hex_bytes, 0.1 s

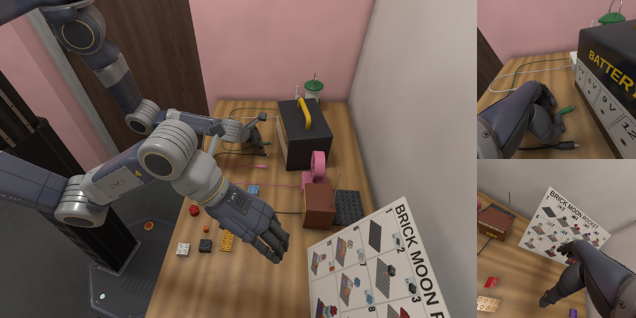R -5 457 242, 0 100 0, 94 0 -34, 96, tips 15 -12 123, 21 106 124, 4 106 125, -13 107 122, -28 104 102. L 43 681 742, 50 87 6, 11 0 -99, 9, tips 18 -30 106, 18 -64 108, 7 -44 74, -10 -40 66, -21 -39 59. Base. Camera 693, -5 72 69, 100 7 0

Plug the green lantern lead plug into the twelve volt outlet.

8008008008008008000008008008008008008008008008008008008008008008007F980683D8058007F4E7D800800800800800800800800800800800800800800800800800800
